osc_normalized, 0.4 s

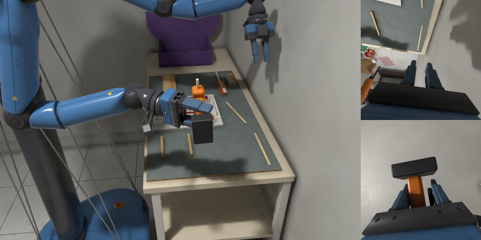R 476 -333 338, 84 -54 -5, 7 20 -98, 51. L 727 25 330, 5 -40 -91, 100 0 5, 26. Base. Camera 372 -985 772, 5 83 -55, 100 -8 -4

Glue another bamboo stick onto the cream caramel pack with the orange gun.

[0.000, 0.000, 0.000, 0.000, 0.000, 0.000, -0.07, 0.000, 0.000, 0.000, 0.000, 0.000, 0.000, 0.44, 0.007, -0.052, 0.001]
